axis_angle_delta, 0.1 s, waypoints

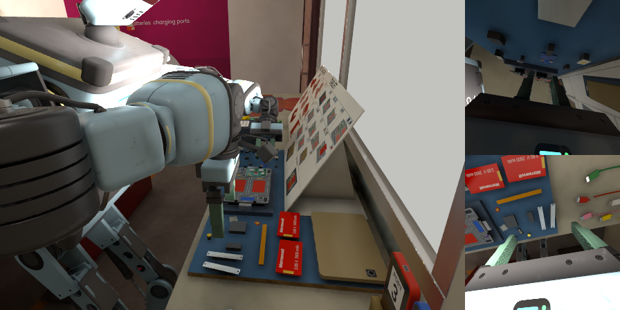R 389 -186 133, -1 0 -100, -1 -100 0, 110. L 439 266 52, -5 -84 -55, 100 -5 0, 33. Base. Camera 491 -656 460, -16 90 -40, 99 15 -4

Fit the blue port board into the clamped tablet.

right position: 0.0 0.0 -0.1; rotation: -0.08 -0.59 0.80 0.6
left position: 0.0 0.3 -0.1; rotation: 1.00 -0.07 0.00 10.6
base: 0.0 0.1 0.0
